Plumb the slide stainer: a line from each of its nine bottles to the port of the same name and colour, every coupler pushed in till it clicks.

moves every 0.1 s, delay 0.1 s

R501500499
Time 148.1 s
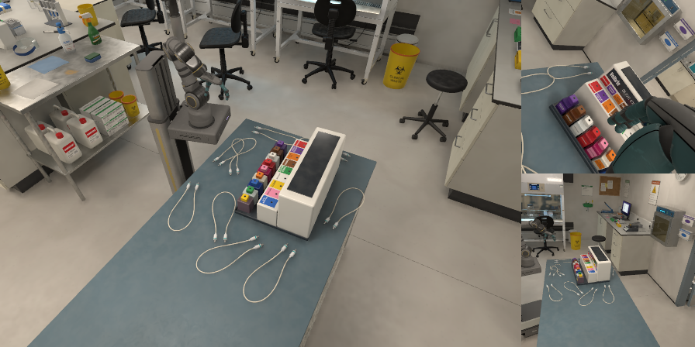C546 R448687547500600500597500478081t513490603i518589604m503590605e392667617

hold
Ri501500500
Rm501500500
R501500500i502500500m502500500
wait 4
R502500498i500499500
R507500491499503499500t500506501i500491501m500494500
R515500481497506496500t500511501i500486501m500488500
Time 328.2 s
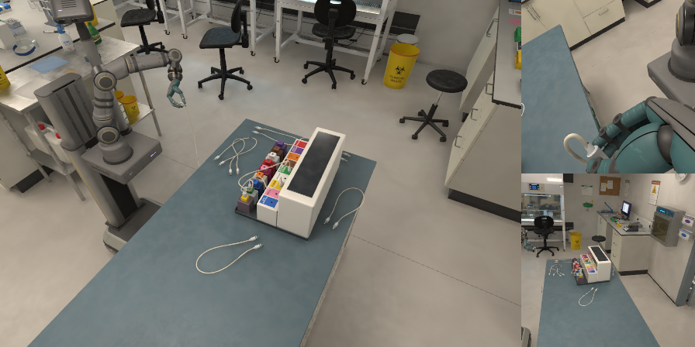C546 R408700552563549440423553464008t513528605i520549606m505549605e331667553

hold
hold
hold
hold
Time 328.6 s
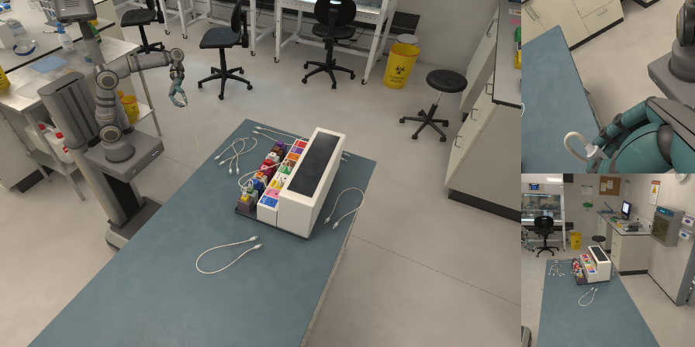C546 R409699552563549440423553464008t513528605i520549606m505549605e332667554

hold
R500499498
hold
hold
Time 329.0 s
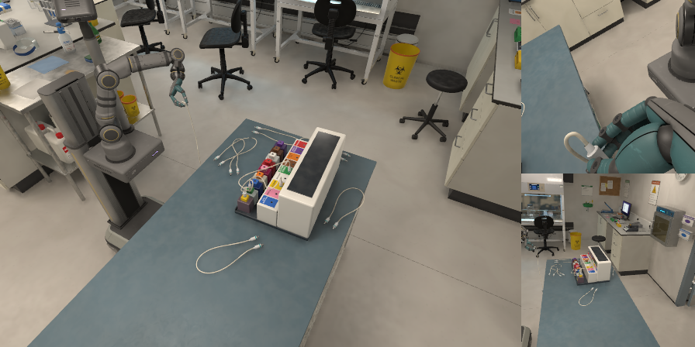C546 R409700552563549440423553464008t513528605i520549606m505549605e332667554

hold
hold
hold
hold
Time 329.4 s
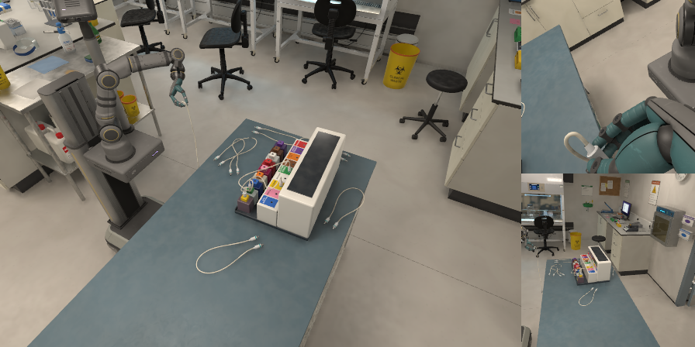C546 R409699552563549440423553464008t513528605i520549606m505549605e332667554

hold
hold
hold
R505503493499499500500
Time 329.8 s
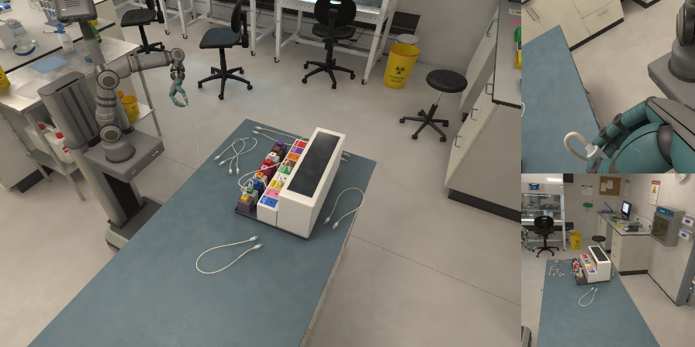C546 R409699552563549440423553464008t513528605i520549606m505549605e332667554

R511508485498499499500
R521516471497497498500
R530522459496496498500
R537528450494495497500
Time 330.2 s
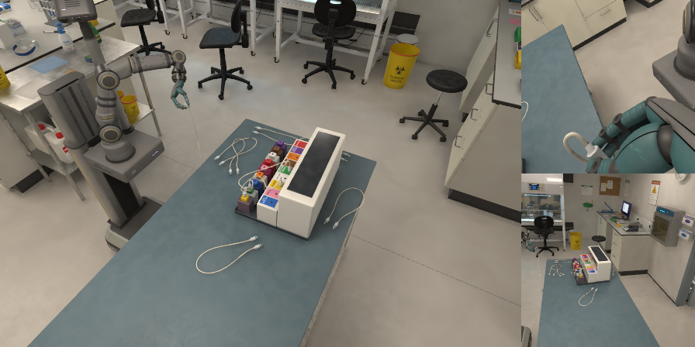C546 R412701549564548439424553462008t513528605i520549606m505549605e333668554

R541531445494495497500
R543533442493494496500
R544533440493494497500
R545533440493494497500
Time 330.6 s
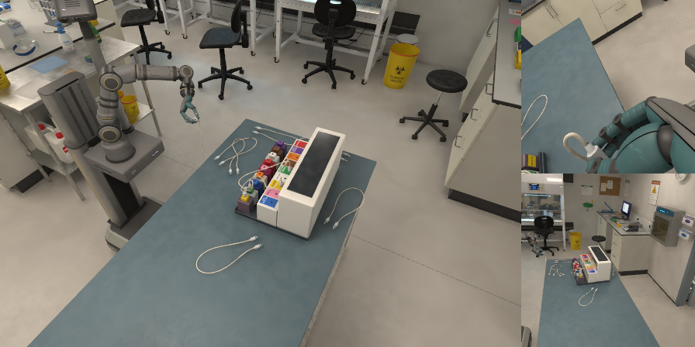C546 R423709535567543440427553456008t513528605i520549606m505549605e338669552

R545533440493494496500
R545533440493494496500
R544534440493493496500
R545533441492493496500
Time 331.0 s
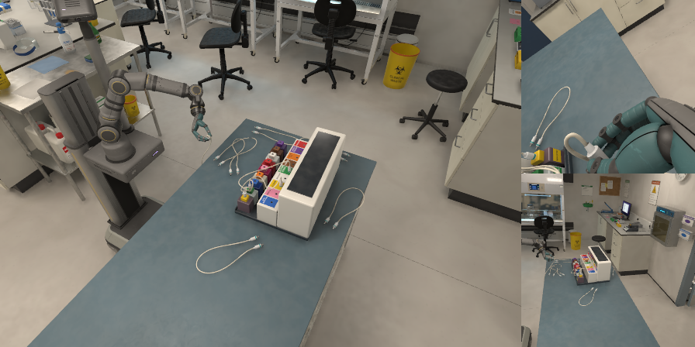C546 R439721514573535441433551447008t513528605i520549606m505549605e348673551

R545532442491492497500
R546528448488490497500
R546523455485487498500e535534494
R547516465479483500500
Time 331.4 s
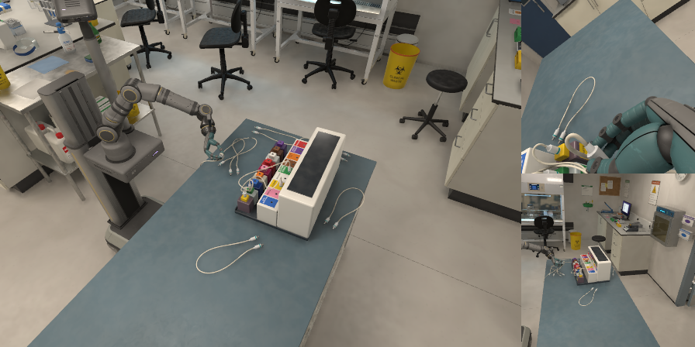C546 R452730498578528444438549439008t513528605i520549606m505549605e360682547

R549510473475479501500
R550506479471477502500
R550505481470476502500
R547507484472478502500
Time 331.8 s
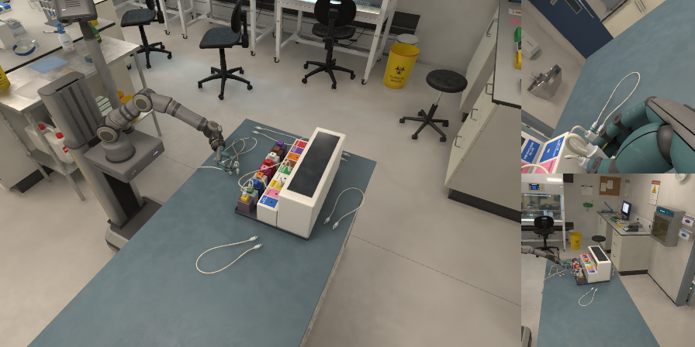C546 R467735487587517454451533419008t513528605i520549606m505549605e370693546

R542509487476481502500
R533513491483486501500
R524516494490491501500
R515516496495495500500
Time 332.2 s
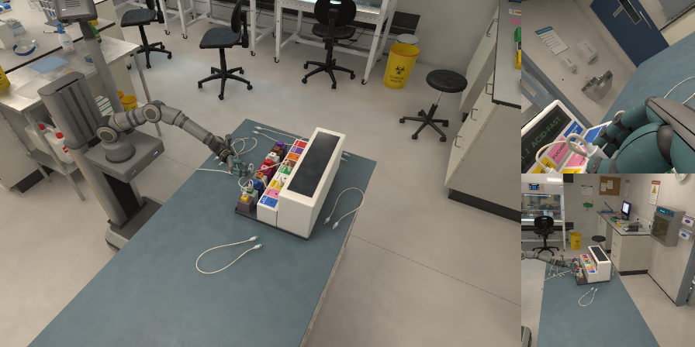C546 R482737482595508471470505405008t513528605i520549606m505549605e377707544

R509512498
R504507498
hold
hold
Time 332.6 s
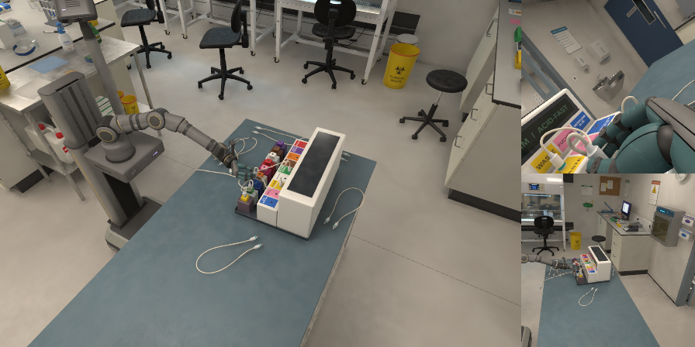C546 R488742481597507476476499403008t513528605i520549606m505549605e379714542

hold
hold
hold
R500500500
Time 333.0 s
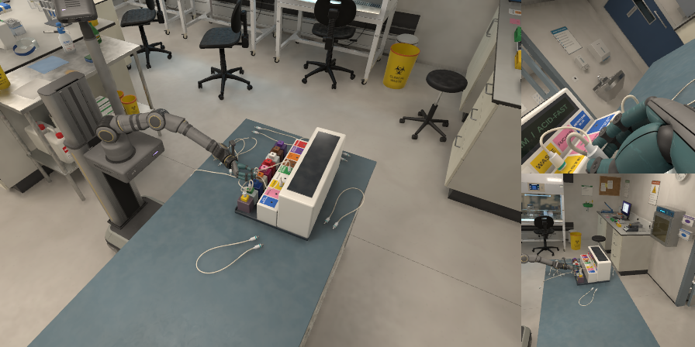C546 R488742481597506476476499403008t513528605i520549606m505549605e379715541

R500500501
hold
hold
hold
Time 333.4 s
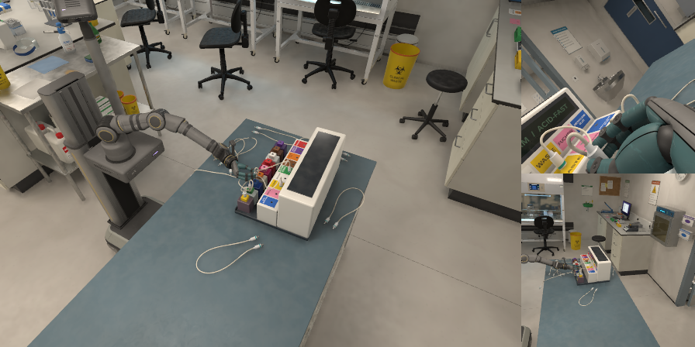C546 R488743481597506476476499403008t513528605i520549606m505549605e379715542

R499499499
hold
hold
hold
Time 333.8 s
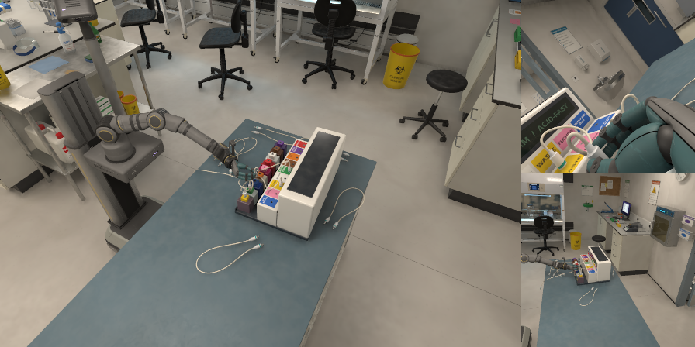C546 R488743481597506476476499403008t513528605i520549606m505549605e379715542

R499501499
R499503499
R499505498499500500500
R499506498
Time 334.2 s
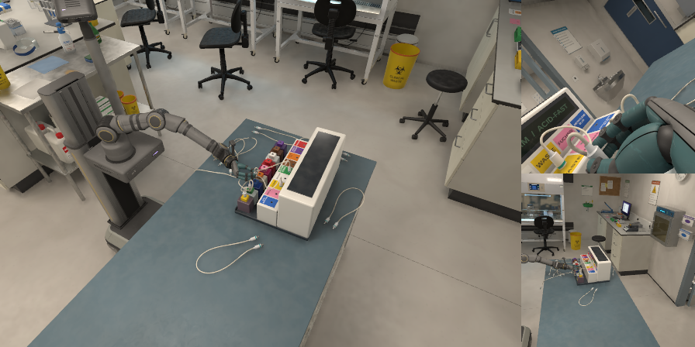C546 R488743481597506476476499403008t513528605i520549606m505549605e379715542

R498506498
R498507499
R499507499
R499507499
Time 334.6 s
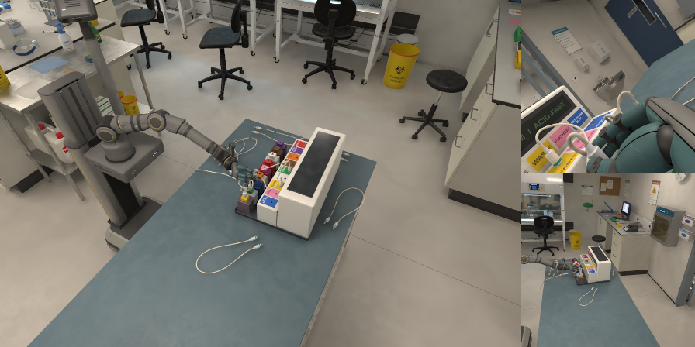C546 R487745481597506476476498403008t513528605i520549606m505549605e380716542

R500507499
R499507499
R499506500
hold
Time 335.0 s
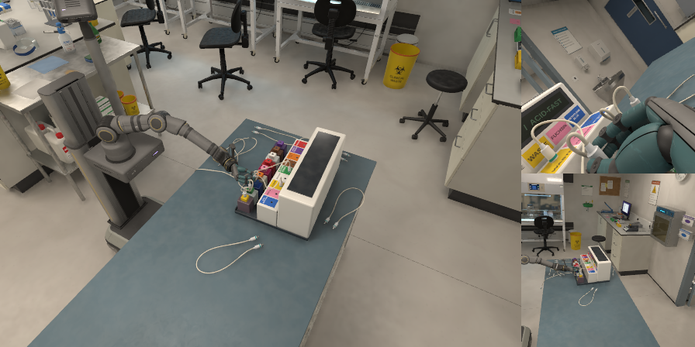C546 R487747481597506476476498403008t513528605i520549606m505549605e380718541

hold
R500500499
hold
hold
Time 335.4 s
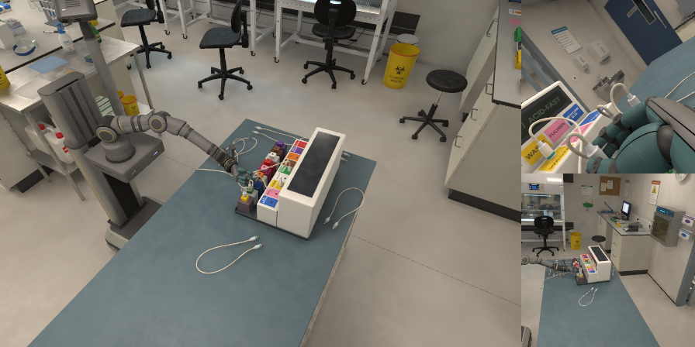C546 R487748481597506476476498403008t513528605i520549606m505549605e380718541

hold
hold
R499502500t503527488i498486494m499487494
R499506500t505538478i496479490m498482490
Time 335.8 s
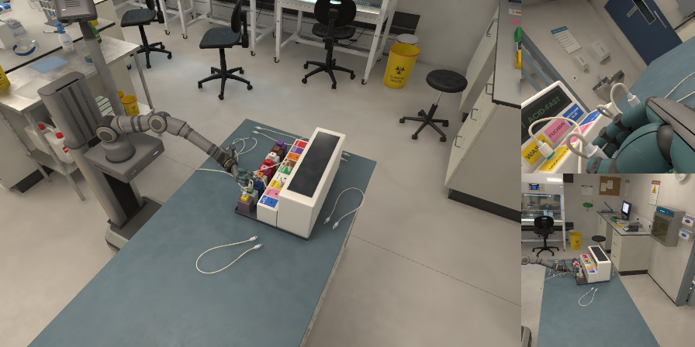C546 R487748481597506476476498403008t513528605i520549606m505549605e380718541

R499509500t506539476i496479489m498481489
R500510499i495479489m498481489
R500512499500500500500t505539476
R500515499i495478489m497480489
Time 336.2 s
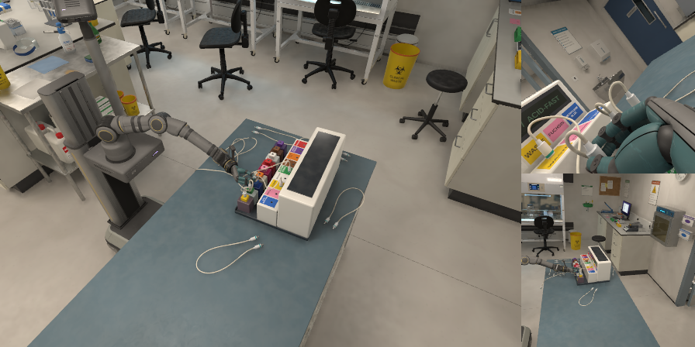C546 R487749481597505476476498403007t515529604i520549606m506549605e380719541

R500518499
R500520499
hold
hold
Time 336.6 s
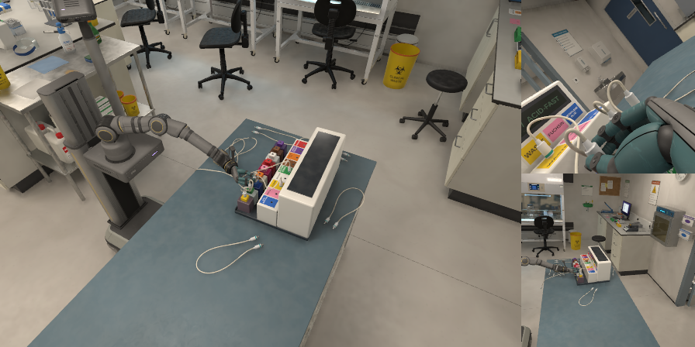C546 R487750481597504476476497403007t516530604i521549606m507549605e381721541

hold
hold
R500507499i494477489
R499499499t500530485i495483493m497486492
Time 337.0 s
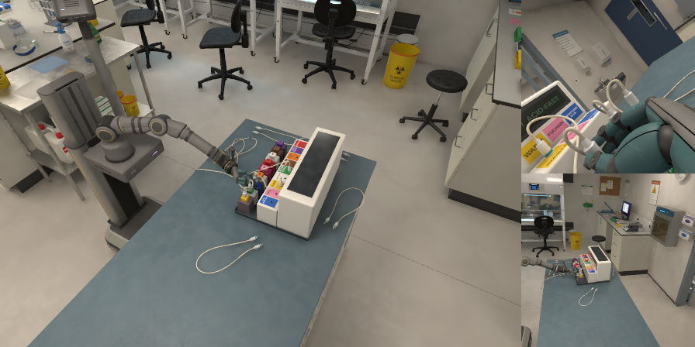C546 R487751481597503476476497403007t518530604i522549606m507549605e381722541

R499497499t497509496i498498498m498500498
R499498499t496490500i500510499m500511500
R499500499t498487500i501512499m501512500
R498499499t498486500i501512499m501513500
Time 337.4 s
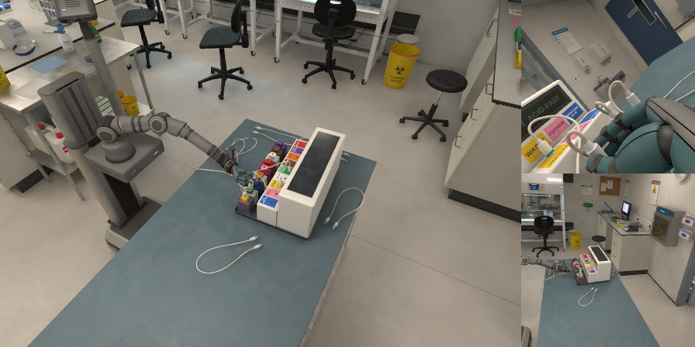C546 R487750481597505476476497403011t515528604i519552605m505552605e380719541

R495498501t499492500i500505500m501506500
R489497502t500498500e499488511
R478497504e495477519
R470496506e493471523
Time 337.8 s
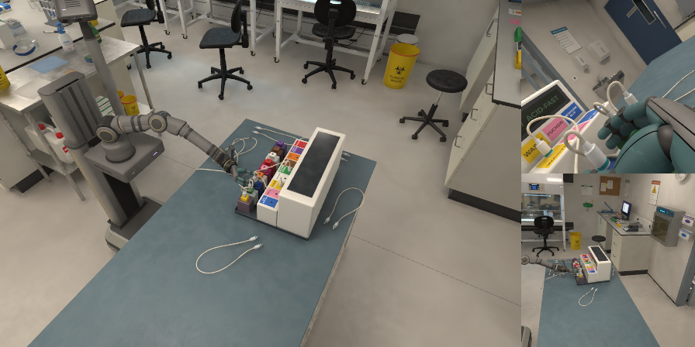C546 R486750482597506476476498403034t513516604i520562605m506562605e380717542

R468497507m500499500
R473497505
R483498503
hold
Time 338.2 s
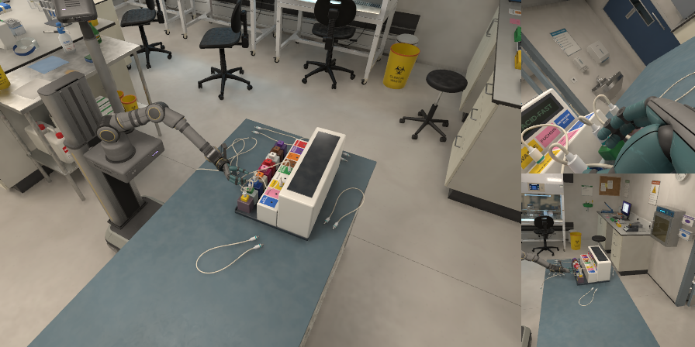C546 R477749484597506476476498403033t513517604i520562605m506562605e378709549

hold
hold
R499500499
hold
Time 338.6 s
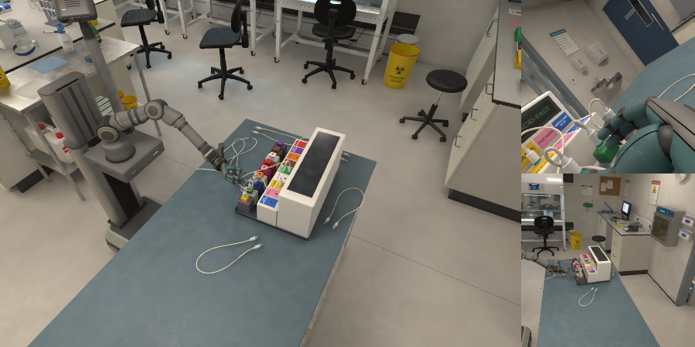C546 R475748484597506476476498403033t513517604i520562605m506562605e377707550

hold
hold
R493500504500501500500t500497500i500503500m500503500
R484500510500502501500t500491500i500508500m500509500
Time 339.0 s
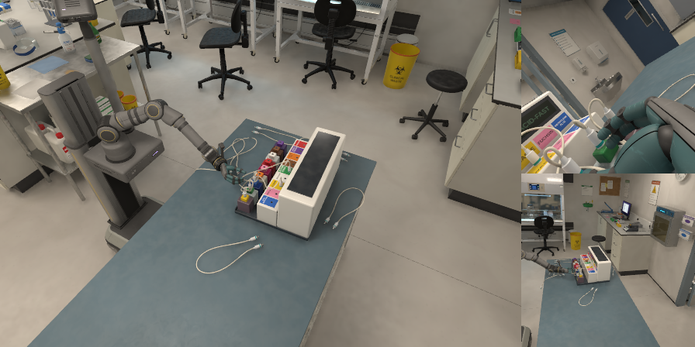C546 R475749484597506476476498403033t513517604i520562605m506562605e377707550

R468500522501504502500i500508500
R453500532502505504500
R439500542503507504500
R431500547503508505500e464457530
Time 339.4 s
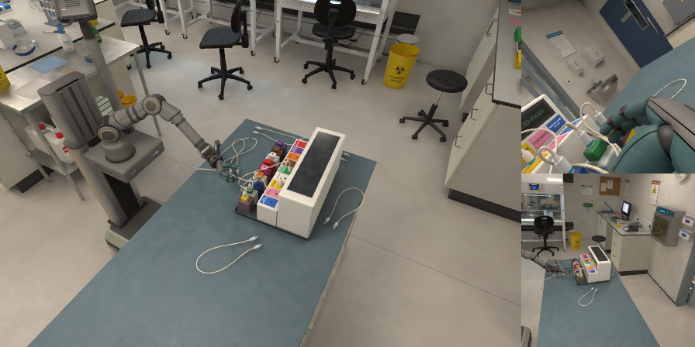C546 R467749489596508473473498404049t513509604i520570605m506570605e374701555

R427500550503509505500
R425501551503509506500
R424501551503509506500
R424501551503509505500
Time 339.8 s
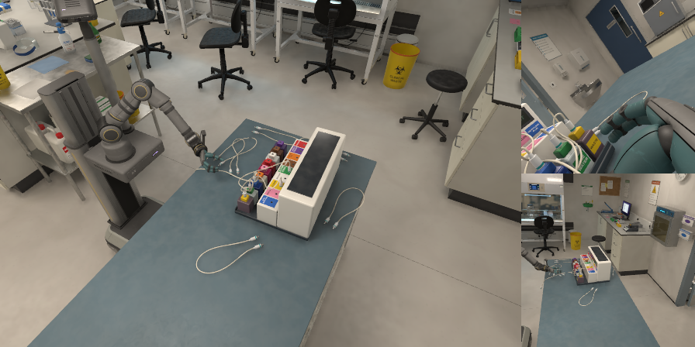C546 R445749505593514465465499406050t513508604i520570605m506571605e362687563

R426502551503510505500
R429505550503510505500
R437517548503511506500
R448531545503512506500e496508524
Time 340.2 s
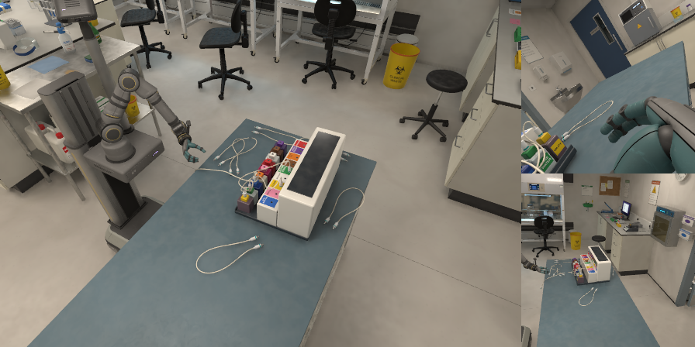C546 R421750521588520457456500410050t513508604i520570605m506571605e349677566

R463551541503514505500e516528536
R474566536503516505500
R479573529503519504500
R478573519503521504500
